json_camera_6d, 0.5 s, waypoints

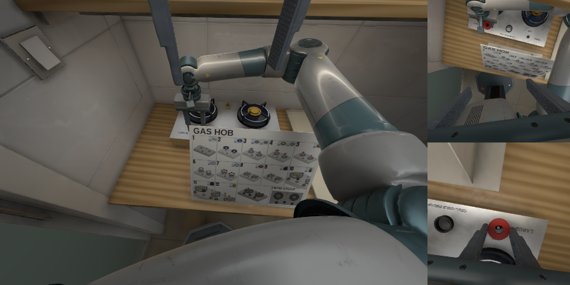R -79 -64 649, 0 60 80, -100 -6 4, 51. L 21 -103 189, 1 60 80, 96 -22 16, 128. Base. Camera 585, 0 -60 -80
{"right": {"position": [-0.079, -0.064, 0.649], "rotation": [-0.073, 0.795, -0.602, -0.997, -0.059, 0.043], "gripper": 0.051}, "left": {"position": [0.021, -0.103, 0.189], "rotation": [-0.273, -0.769, 0.579, 0.962, -0.222, 0.159], "gripper": 0.128}, "base": [0.000, 0.000, 0.000]}

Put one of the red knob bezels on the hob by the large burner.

{"right": {"position": [-0.076, -0.051, 0.666], "rotation": [-0.072, 0.795, -0.602, -0.997, -0.058, 0.043], "gripper": 0.038}, "left": {"position": [0.022, -0.104, 0.189], "rotation": [-0.273, -0.771, 0.575, 0.962, -0.218, 0.164], "gripper": 0.128}, "base": [0.000, 0.000, 0.000]}
